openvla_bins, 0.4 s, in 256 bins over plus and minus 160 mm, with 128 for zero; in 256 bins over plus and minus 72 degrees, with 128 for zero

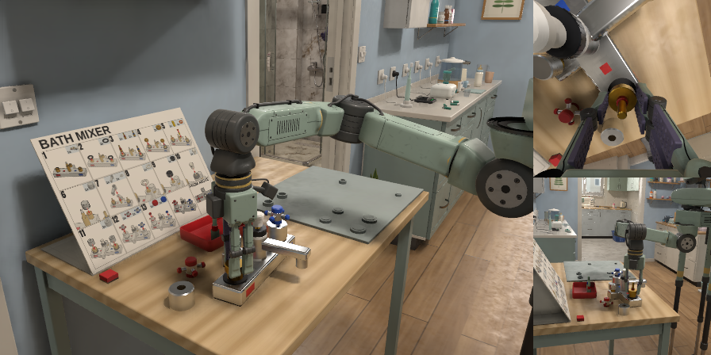R -59 153 819, -1 94 34, 49 30 -82, 37. Base. Camera 495, 0 -94 -34

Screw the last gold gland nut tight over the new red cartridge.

128 128 128 128 205 156 60 128 128 128
